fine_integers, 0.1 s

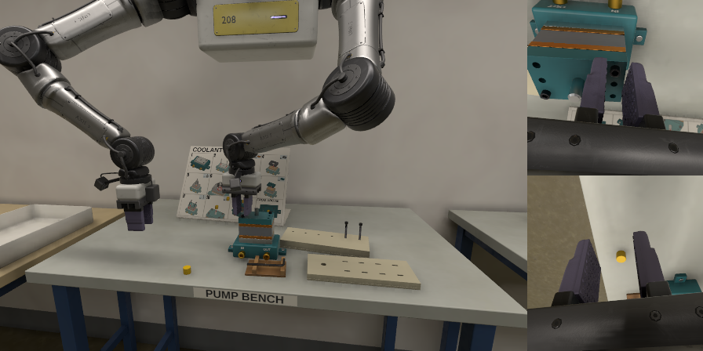R 219 -272 990, 0 0 -100, -100 -8 0, 34. L 107 -39 994, 0 0 -100, -13 -99 0, 19. Base. Camera 817 111 1240, -97 -13 -21, -13 99 -1
21922,-27150,99008,23103,-21277,-8,3387,10740,-3899,99353,31347,-2059,37,1854,0,0,0

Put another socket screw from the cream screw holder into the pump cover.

21936,-27150,99007,23103,-21278,-6,3387,10712,-3481,101456,31418,-513,43,1854,0,10,-1
